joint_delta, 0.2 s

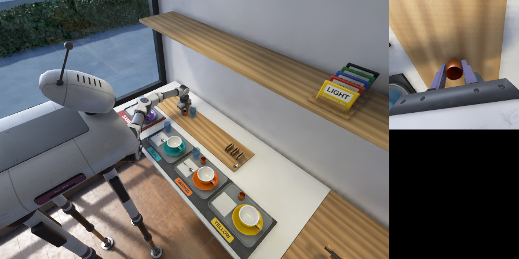R joints -53 90 104 52 81 79 91, 839 310 38, 0 0 -100, 100 0 0, 36. Torso joints 634. Base. Camera 87 -672 1123, 46 52 -72, 76 -65 1

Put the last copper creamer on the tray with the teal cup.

R479521493544495510494495
